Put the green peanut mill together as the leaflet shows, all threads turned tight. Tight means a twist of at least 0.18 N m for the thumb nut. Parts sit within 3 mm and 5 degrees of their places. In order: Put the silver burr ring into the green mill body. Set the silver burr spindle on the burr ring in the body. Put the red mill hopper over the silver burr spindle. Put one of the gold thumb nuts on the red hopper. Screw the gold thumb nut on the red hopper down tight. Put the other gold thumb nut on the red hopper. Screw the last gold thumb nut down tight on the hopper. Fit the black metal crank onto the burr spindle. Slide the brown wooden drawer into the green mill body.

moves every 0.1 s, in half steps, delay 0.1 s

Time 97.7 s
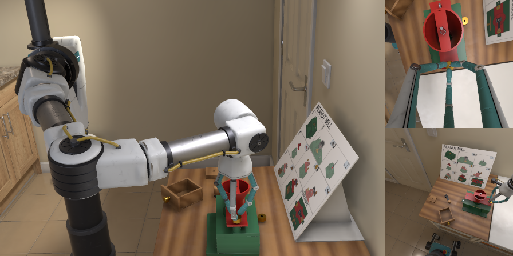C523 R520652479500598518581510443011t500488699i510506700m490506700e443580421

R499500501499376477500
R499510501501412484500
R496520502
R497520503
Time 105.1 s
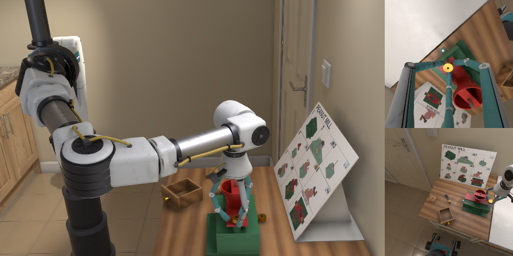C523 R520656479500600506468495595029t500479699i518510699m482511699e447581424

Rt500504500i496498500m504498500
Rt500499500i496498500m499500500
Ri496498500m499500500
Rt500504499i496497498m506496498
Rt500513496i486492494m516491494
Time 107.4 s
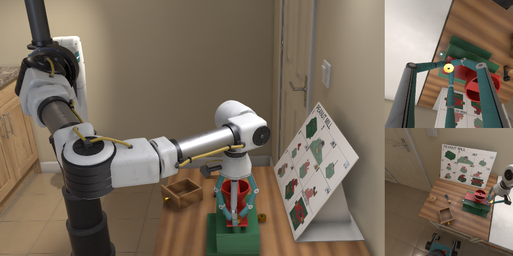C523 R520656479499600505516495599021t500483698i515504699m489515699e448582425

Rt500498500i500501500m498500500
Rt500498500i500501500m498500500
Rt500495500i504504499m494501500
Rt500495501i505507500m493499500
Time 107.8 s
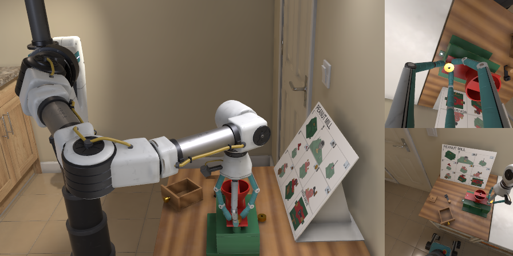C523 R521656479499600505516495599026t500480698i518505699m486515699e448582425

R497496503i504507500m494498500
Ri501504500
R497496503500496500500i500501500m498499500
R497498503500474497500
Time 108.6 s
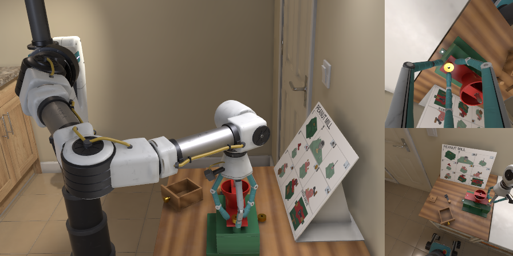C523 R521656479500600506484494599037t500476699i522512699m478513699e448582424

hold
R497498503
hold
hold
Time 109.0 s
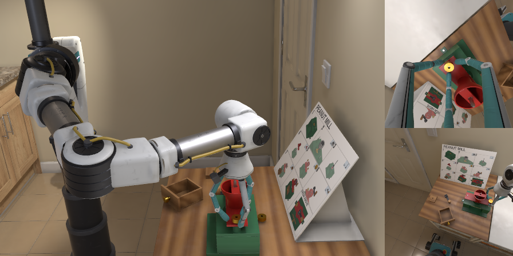C523 R521656479500600506468494594037t500476699i522512699m478512699e448582424

Rt500501500i498500500m502499500
Rt500504500i496499500m504498500
hold
Rt500503501i497498501m504498501
Rt500503501i497498501m504498501
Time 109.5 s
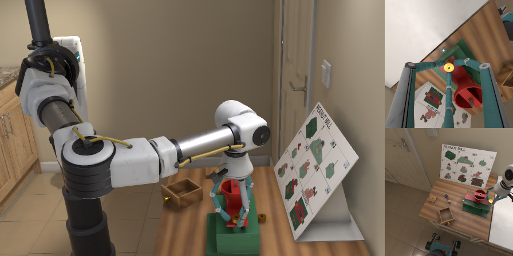C523 R521656479500600506468494595029t500480699i518511699m482511699e448582424

Rt500504500i496498500m504497500
Rt500506500i495497500m506497500
Rt500501499i499499499m502499499
Rt500513495i485491494m517490493
Rt500525490i470482486m531482485
Rt500533486i460477478m541476477
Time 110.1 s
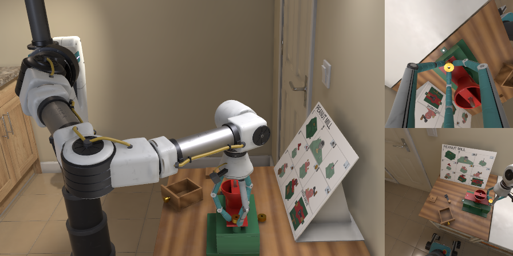C523 R521656479500600506468494595022t500483699i515509699m485509700e448582424

R497496503500508500500t500529488i464479481m537478480
R497496503499518501500t500522492i473483487m530483486
R497496503499526501500t500521492
R497496503499528501500i472484487
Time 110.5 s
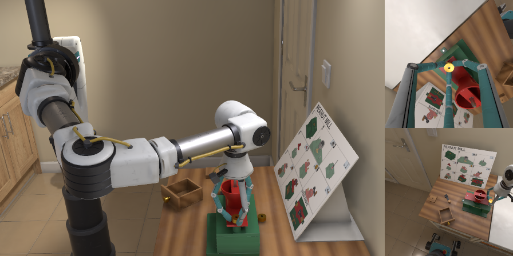C523 R521656479500600506472494596020t500484698i514508699m486509699e448582424

R497496503500522500500i471485487
R497496503500516500500t500523492i468485486m529479485
R496496502500510500500t500526490i464483483m532476482
R496496502500510500500t500529488i459482479m535474479
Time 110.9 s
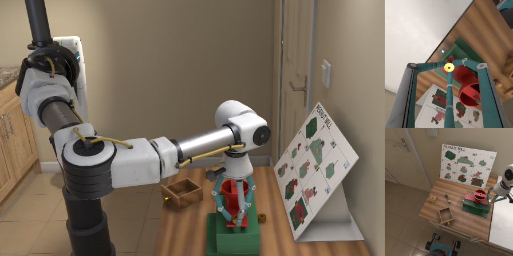C523 R521656479500600506486495599020t500484698i516507699m488510699e448582424

R496496502500510500500t500531487i458481478m537473478
R497496503500510500500i457482478m537472478
R497496503499508501500
R497496503499508501500
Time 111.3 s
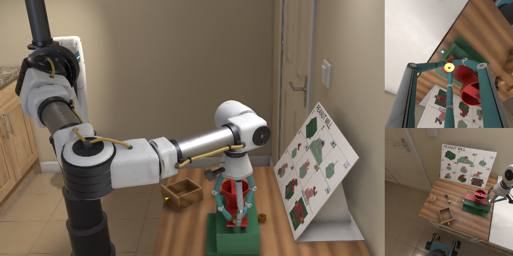C523 R521656479500600506491494599019t500485698i516506699m488510699e447582424

R497496503500508500500i457483478m536471478
R496496502500508500500
R496496502500508500500i456484478m535470478
R496496502500508500500
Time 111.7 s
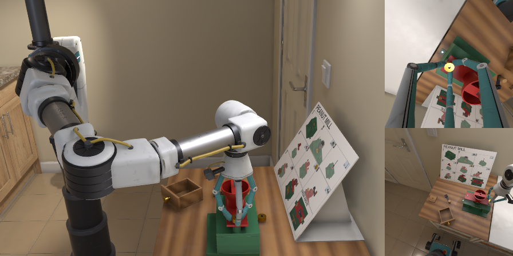C523 R521656479500600506496494600019t500485698i516506699m488510699e448582424

R497496503500508500500
R496496504500508500500i455485478m534469478
R496496504500508500500
R497496503500508500500
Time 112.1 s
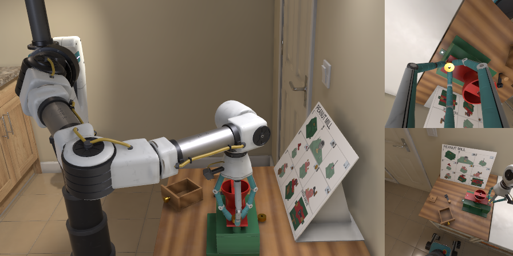C523 R521656479500600506500494600019t500484698i516507699m488510699e448582424

R497496503500508500500i455486478m534468478
R497496503500508500500
R497496503499510501500
R497496503499510501500
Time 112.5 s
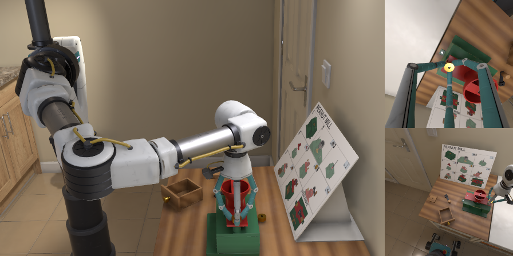C523 R521656479500600506504494600019t500484698i515507699m488510699e448582424

R497496503500508500500t501530488i454487478m534467478
R496496502500508500500
hold
R497496503i454487477m534466477
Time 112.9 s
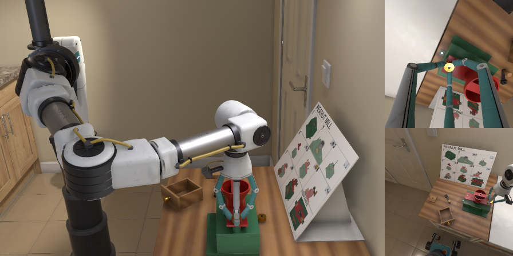C523 R521656479500600506508494600019t500484698i515507699m487510699e448582425

hold
hold
hold
hold
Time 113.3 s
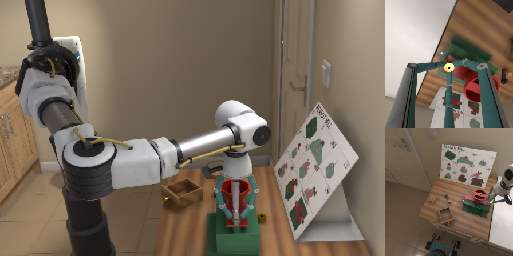C523 R521656479500600505509495599019t500484698i515508699m487509699e448582425

hold
hold
hold
hold
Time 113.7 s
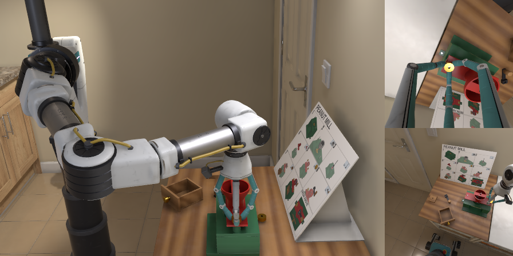C523 R521656479500600505509495599019t500484698i514508699m486509699e448582425

R497496503500504500500
R497496503500508500500
R497496503500508500500
R497496503500508500500
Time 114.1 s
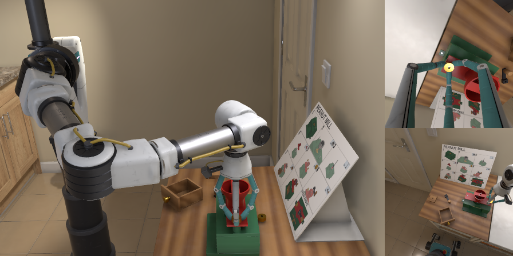C523 R521656479500600505511495599019t500484698i514508699m486508699e448582425

R497496503500508500500
R497496503500510500500
hold
R497496503500508500500t501530488i454487477m534467477
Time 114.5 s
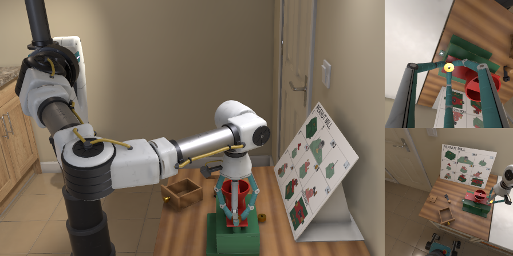C523 R521656479500600506515494599019t500484698i514508699m486508699e448583424

R497496503500508500500
R497496503499510501500
hold
hold
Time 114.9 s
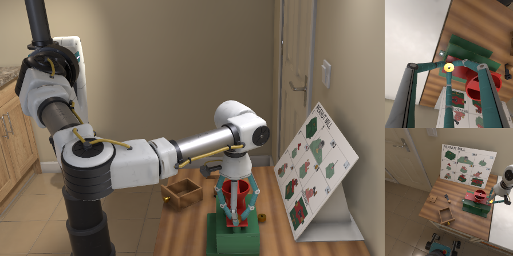C523 R521656479500600506519495598019t500484698i514509699m486508699e448583424

R497496503500502500500
hold
hold
hold
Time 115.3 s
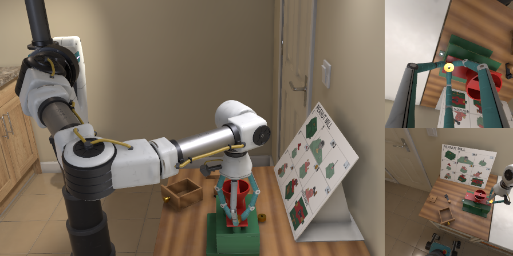C523 R521656479500600505520495598019t500484698i514509699m486508699e448583425

hold
R497494503
hold
Rt501530488i456484477m535468477
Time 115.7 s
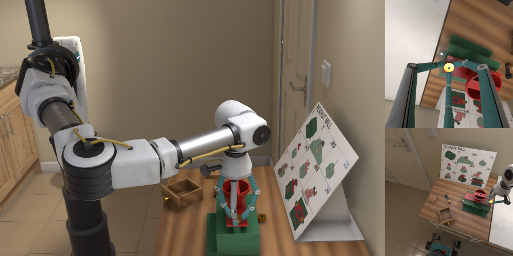C523 R521656479500600505520495598019t500484698i513510699m486508699e448583425

hold
hold
hold
Rt501530488i457483477m536469477
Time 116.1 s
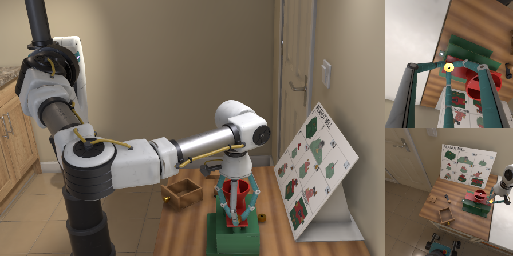C523 R521656479500600505520495598019t500484698i513510699m486507699e448583425

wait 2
Rt501530488i458482477
hold
Rt501523492i467486485m529478485
Rt500508498i488495496m510492496
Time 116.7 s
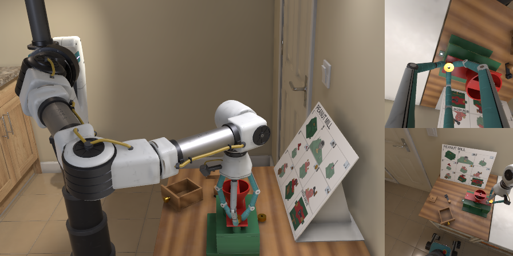C523 R521656479500600505520495598020t500483699i513510699m485508700e448583425

Rt500499500i500501500m499500500
Ri501501500m499500500
Rt500499500i501501500m499500500
Rt500499500i501501500m498500500
Rt500495500i504502500m495503500
Rt500494500i505502500
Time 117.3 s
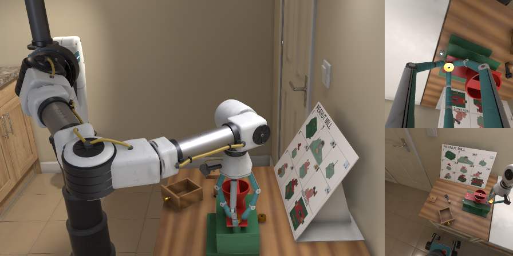C523 R521656479500600505520495598026t500480699i516511699m483509700e448583425

Rt500496500i504501500
Rt500499500
Ri501499500
R497490500501494499500
R497480500504486498500
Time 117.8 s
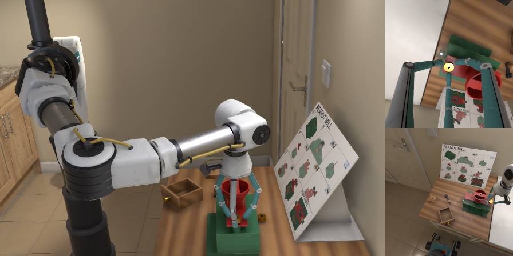C523 R521656479500600505520495598036t500475699i521512699m479512700e448583425

R499464499504476498500
R497450497506472497500
R497432494504478498500
R497422492
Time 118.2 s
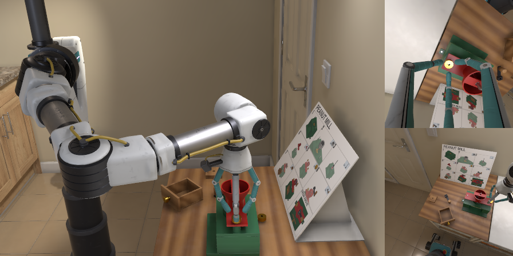C523 R521650478500600508507492599036t500475699i521512699m479512700e447581424

R498428490e500470494
R500442492
R498466496
R497484500
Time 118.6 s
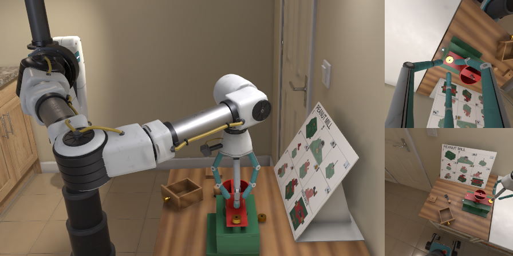C523 R521638477500600509504491600036t500475699i521512699m479512700e446576422

hold
R497496503
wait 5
R503498511500492500500t500499500i501501500
R511500521500482500500
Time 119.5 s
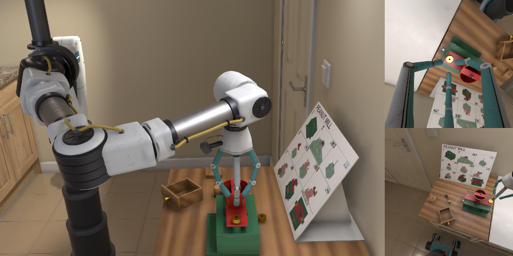C523 R521637476500600509504491600036t500475699i521512699m479512700e447575422

R522500536499472501500
R529502545499464501500
R533502554499458501500m499501500
R534500555499456501500
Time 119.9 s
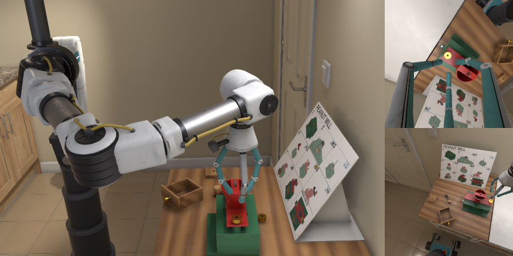C523 R524637481498600509489491599037t500474699i522513699m479512700e452577426

R534498555500456500500
R534498555500456500500
R534500552501456501500
R534500552500454503500
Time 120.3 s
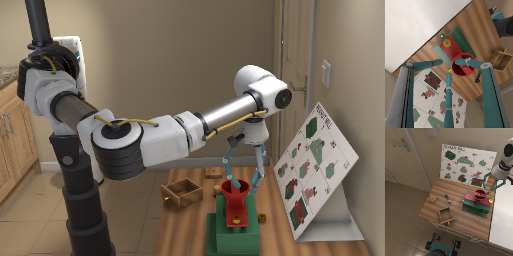C523 R530638491495600508463491592038t500474699i522513699m478513700e462578434

R535500553501456501500
R534498555501456501500
R531500552501456501500
R531502549501456501500
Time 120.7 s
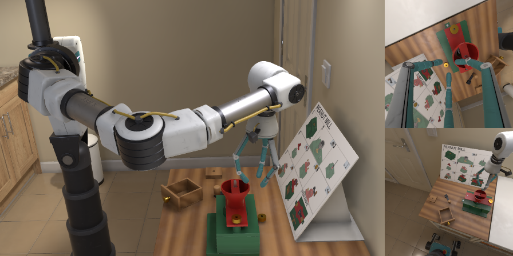C523 R537638500491599507439489579038t500474699i522513699m478513700e471578444

R528510547501456501500
R526516543501456501500
R522522536503456503500
R519530530503456503500
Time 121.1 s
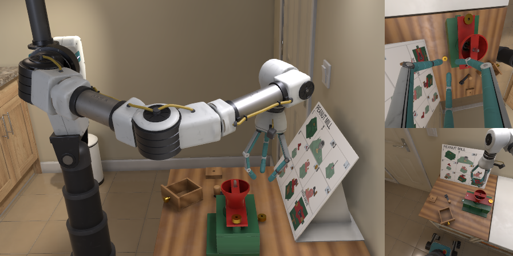C523 R542640508488599505420487559038t500474699i522513699m478513700e479578453

R516536528504456501500
R513544525504456501500
R509550519506456503500
R508554515504456504500
